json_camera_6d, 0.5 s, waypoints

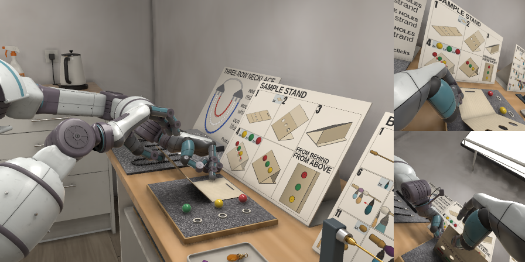R -81 29 946, 65 49 59, 38 -87 30, 49, tips 21 23 154, 30 92 154, 6 93 154. L 38 122 1052, 31 74 -59, -93 10 -36, 0, tips 30 -55 100, 26 -59 153, 8 -55 93. Base. Camera 419, 0 -97 -26
{"right": {"position": [-0.081, 0.029, 0.946], "rotation": [-0.657, -0.032, 0.753, 0.384, -0.874, 0.298], "gripper": 0.049, "thumb": [0.021, 0.023, 0.154], "index": [0.030, 0.092, 0.154], "middle": [0.006, 0.093, 0.154]}, "left": {"position": [0.038, 0.122, 1.052], "rotation": [0.209, -0.662, -0.720, -0.928, 0.099, -0.360], "gripper": 0.000, "thumb": [0.030, -0.055, 0.100], "index": [0.026, -0.059, 0.153], "middle": [0.008, -0.055, 0.093]}, "base": [0.000, 0.000, 0.000]}

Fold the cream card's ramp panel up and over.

{"right": {"position": [0.013, -0.002, 0.971], "rotation": [-0.553, -0.048, 0.832, 0.421, -0.877, 0.229], "gripper": 0.047, "thumb": [0.021, 0.025, 0.153], "index": [0.030, 0.092, 0.155], "middle": [0.006, 0.093, 0.154]}, "left": {"position": [0.037, 0.126, 1.053], "rotation": [0.213, -0.659, -0.722, -0.928, 0.094, -0.360], "gripper": 0.000, "thumb": [0.030, -0.055, 0.099], "index": [0.025, -0.059, 0.153], "middle": [0.008, -0.055, 0.093]}, "base": [0.000, 0.000, 0.000]}
